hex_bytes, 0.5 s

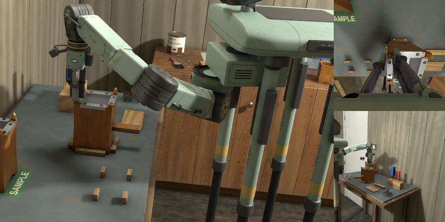R -223 600 1473, 0 100 0, 4 0 100, 16. Base. Camera 816, 4 39 92, 99 -10 0

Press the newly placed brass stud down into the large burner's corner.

804856789800800800DD4800800800
